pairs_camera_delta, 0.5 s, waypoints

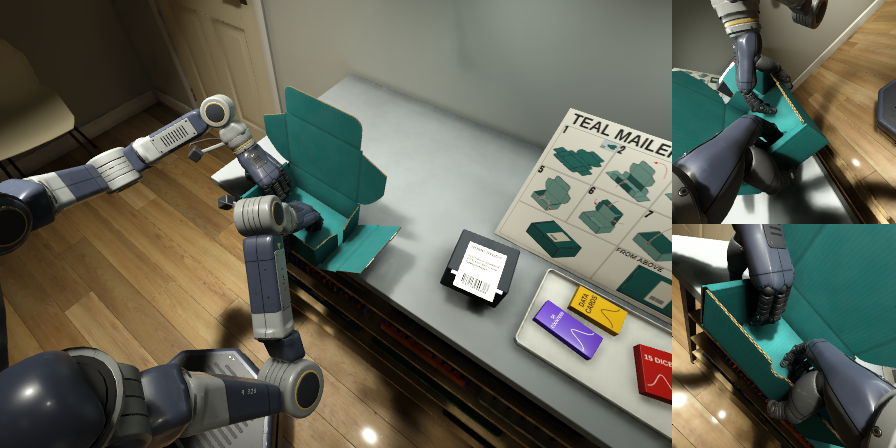R -94 29 810, 1 62 78, 41 -72 56, 55, tips 15 12 125, 21 81 126, 4 83 125, -13 83 122, -27 85 109. L -172 -67 881, 8 56 83, -73 -53 43, 29, tips 15 -28 123, 21 -71 125, 4 -71 124, -12 -69 121, -28 -71 109. Base. Camera 1505, -3 -59 -80

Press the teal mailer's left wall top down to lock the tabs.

R: position x=-8 y=-35 z=-61 rotation rx=+14.4 ry=+5.4 rz=-3.5 grip=+3 thumb thumb_x=+0 thumb_y=-2 thumb_z=-1 index index_x=+0 index_y=+1 index_z=+0 middle middle_x=+0 middle_y=-1 middle_z=+0 ring ring_x=+0 ring_y=+0 ring_z=+0 little little_x=+0 little_y=+1 little_z=+0 | L: position x=-3 y=-5 z=+2 rotation rx=-0.7 ry=+0.9 rz=-0.6 grip=-22 thumb thumb_x=+1 thumb_y=-15 thumb_z=-3 index index_x=+0 index_y=+13 index_z=-3 middle middle_x=+0 middle_y=+7 middle_z=-1 ring ring_x=+0 ring_y=+4 ring_z=+0 little little_x=+0 little_y=+5 little_z=+0 | base forward=+0 left=+0 turn_left=+0.0
